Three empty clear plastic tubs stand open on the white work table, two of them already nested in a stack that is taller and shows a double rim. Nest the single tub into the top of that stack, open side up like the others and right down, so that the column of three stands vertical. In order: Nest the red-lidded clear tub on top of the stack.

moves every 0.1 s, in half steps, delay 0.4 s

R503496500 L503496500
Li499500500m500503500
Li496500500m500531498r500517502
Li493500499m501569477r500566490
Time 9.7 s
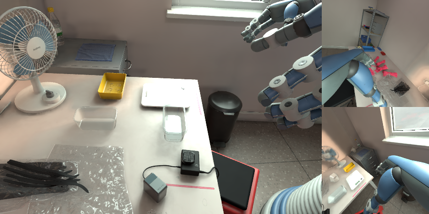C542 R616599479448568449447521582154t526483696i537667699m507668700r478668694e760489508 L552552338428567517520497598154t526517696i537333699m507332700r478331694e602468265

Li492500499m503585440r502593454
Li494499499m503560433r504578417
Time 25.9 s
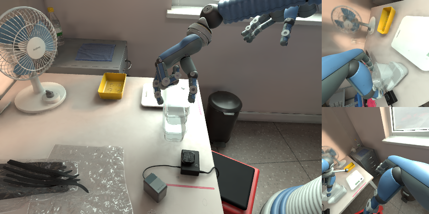C542 R617599479448568448447521582154t526483696i537667699m507668700r478668694e761486490 L521629408508572431599487499057t527483698i526371700m511429604r481432592e637529409

hold
L501500496
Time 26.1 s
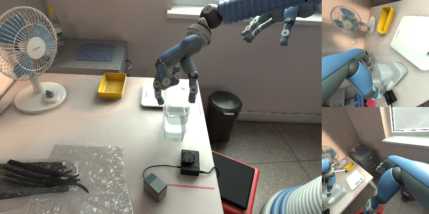C542 R617599479448568448447521582154t526483696i537667699m507668700r478668694e761486490 L521630409509572431599487499057t527483698i526371700m511429604r481432592e637529408

L500500494
hold
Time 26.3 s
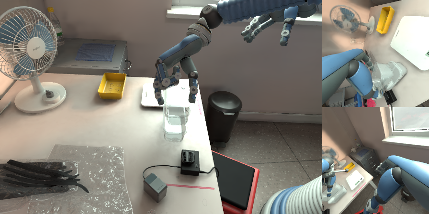C542 R617599479448568448447521582154t526483696i537667699m507668700r478668694e761486490 L521630409509572431599486499057t527483698i526371700m511429604r481432592e637529408

hold
hold
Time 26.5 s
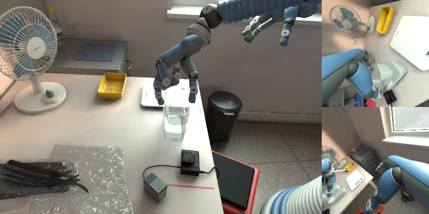C542 R617599479448568448447521582154t526483696i537667699m507668700r478668694e761486490 L521630409509572431599486499057t527483698i526371700m511429604r481432592e637529408

L501498499
L499506499
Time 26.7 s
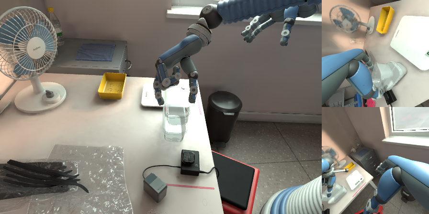C542 R617599479448568448447521582154t526483696i537667699m507668700r478668694e761486490 L521630408509572431599486499057t527483698i526371700m511429604r481432592e637529408

L499514499e471516493
L497520497e465516491
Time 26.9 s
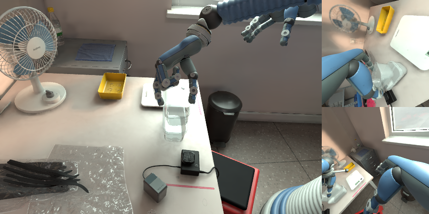C542 R617599479448568448447521582154t526483696i537667699m507668700r478668694e761486490 L521630408510572431599486499057t527483698i526371700m511429604r481432592e636529408

L498522496e465514491
L497516495e467512489
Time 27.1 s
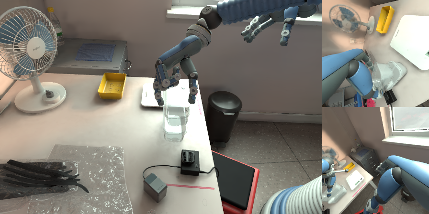C542 R617599479448568448447521582154t526483696i537667699m507668700r478668694e761486490 L521630408510572431599486499057t527483698i526371700m511429604r481432592e636529408

L495510493e470510489
L492504490e470506486
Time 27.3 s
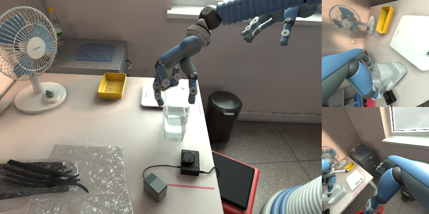C542 R617599479448568448447521582154t526483696i537667699m507668700r478668694e761486490 L521631408509572431599486499057t527483698i526371700m511429604r481432592e636529408

L492500490501500501500e472506489
L500502494499500507500e486512498
